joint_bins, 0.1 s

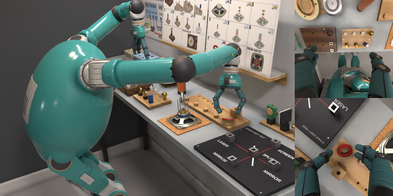R joints 103 75 -76 79 90 -106 -111, 526 -418 893, -25 -27 -93, -74 68 0, 55, tips 0 -37 146, 12 36 147, -12 35 147. L joints 124 60 -60 121 -63 101 3, 361 90 1043, -1 0 -100, 0 -100 0, 126, tips 0 75 145, 12 -74 147, -12 -74 147. Torso joints 396. Base. Camera -201 -1517 1527, 31 87 -39, 92 -37 -10

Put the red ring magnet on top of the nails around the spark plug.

126 127 128 127 128 130 129 111 128 128 128 128 128 128 128 128 128 128 128 128 128 128 128 128 255 128 128 128 128 128 128 128 128 128 128 128 128 128
